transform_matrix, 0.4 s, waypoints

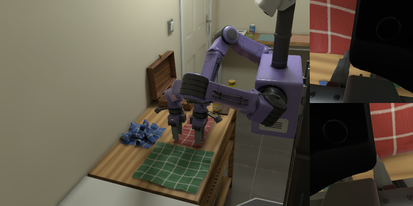R 357 118 842, 4 0 -100, -5 -100 0, 39. L 467 113 842, -4 0 -100, 5 100 0, 40. Base. Camera 63 1287 1642, 36 -82 -45, -93 -37 -7
right matrix: 0.998 -0.047 0.038 0.357 -0.047 -0.999 -0.002 0.118 0.038 0.000 -0.999 0.842; gripper: 0.039
left matrix: -0.998 0.045 -0.043 0.467 0.045 0.999 0.002 0.113 0.043 0.000 -0.999 0.842; gripper: 0.040
base: 0.000 0.000 0.000

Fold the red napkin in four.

right matrix: 0.998 -0.047 0.038 0.358 -0.047 -0.999 -0.002 0.119 0.038 0.000 -0.999 0.836
left matrix: -0.998 0.045 -0.034 0.467 0.045 0.999 0.001 0.114 0.034 0.000 -0.999 0.836; gripper: 0.039
